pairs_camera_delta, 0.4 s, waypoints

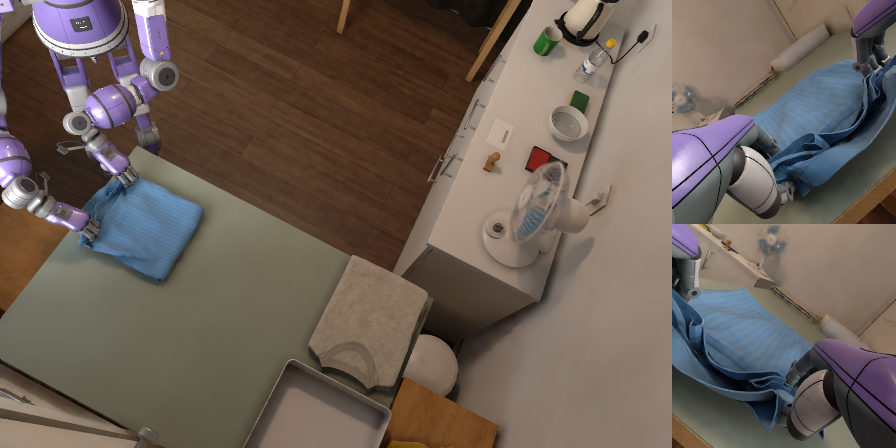R -734 18 1630, 9 47 88, 95 23 -22, 3, tips 17 44 120, 21 62 124, 4 62 123, -12 63 122. L -666 -133 1708, 4 51 86, -83 -46 31, 6, tips 16 -42 120, 21 -63 124, 4 -63 124, -12 -63 122. Base. Camera 2426, 16 -39 -91

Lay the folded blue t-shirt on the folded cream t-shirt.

R: position x=+3 y=+2 z=-1 rotation rx=-0.5 ry=+2.3 rz=-1.1 grip=-3 thumb thumb_x=+2 thumb_y=+20 thumb_z=-10 index index_x=-1 index_y=-17 index_z=-6 middle middle_x=+0 middle_y=-8 middle_z=-2 ring ring_x=+0 ring_y=-4 ring_z=+0 | L: position x=+3 y=+3 z=+1 rotation rx=-1.8 ry=+2.0 rz=-1.4 grip=-6 thumb thumb_x=+3 thumb_y=-20 thumb_z=-9 index index_x=-1 index_y=+19 index_z=-6 middle middle_x=+1 middle_y=+10 middle_z=-3 ring ring_x=+0 ring_y=+4 ring_z=+0 | base forward=+0 left=+0 turn_left=+0.0
